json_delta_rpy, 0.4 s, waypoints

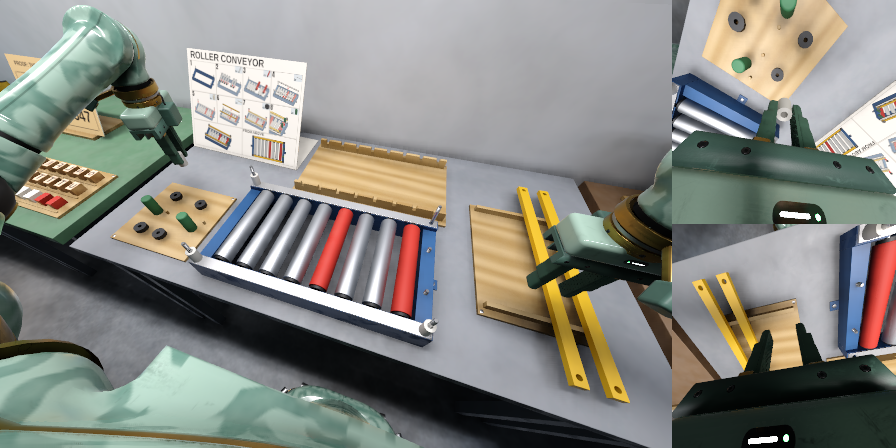R 401 -243 155, 0 0 -100, 0 100 0, 33. L 496 508 158, 0 1 -100, 92 39 1, 19. Base. Head 17 52. Camera 175 22 470, 59 18 -78, 30 -95 0

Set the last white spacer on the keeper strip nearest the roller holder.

{"right": {"position": {"x": 0.1, "y": -0.1, "z": 0.0}}, "left": {"position": {"x": 14.5, "y": -147.6, "z": 7.1}, "rotation": {"roll": -0.4, "pitch": 0.5, "yaw": 4.2}, "grip": 0.00}, "base": {"forward": -0.1, "left": 0.0, "turn_left": 0.0}, "head": {"pan": -0.1, "tilt": 0.0}}
